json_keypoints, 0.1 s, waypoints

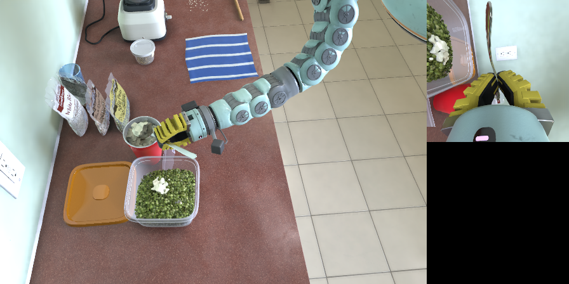R 359 462 166, 44 90 -7, 0 8 100, 0. Camera -25 715 802, 37 -42 -83, -76 -65 -2
{"arm": {"points": [306.2, 354.5, 174.2, 358.9, 461.2, 155.7, 358.9, 462.8, 175.6]}}

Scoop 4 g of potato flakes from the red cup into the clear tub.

{"arm": {"points": [284.2, 353.8, 175.9, 330.0, 463.3, 155.4, 330.4, 465.0, 175.4]}}
